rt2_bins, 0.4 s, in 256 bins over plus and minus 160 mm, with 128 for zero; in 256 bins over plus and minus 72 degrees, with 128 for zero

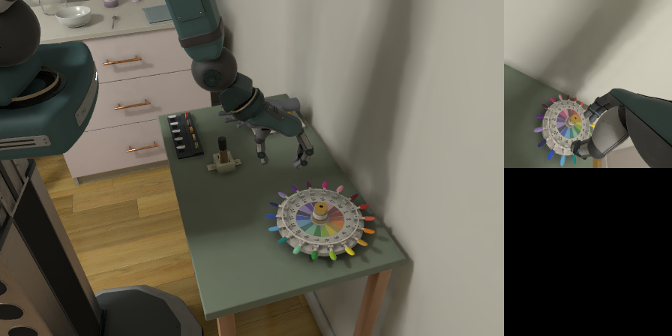R 506 -53 990, 1 2 -100, 98 -19 1, 49, tips 15 15 124, 21 79 125, 4 79 126. Base. Camera 373 -697 1517, 9 76 -64, 99 -13 -2

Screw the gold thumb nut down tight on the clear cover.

0 122 129 132 126 128 131 126 128 128 128 128 128 128 128 128 128 128 128 128
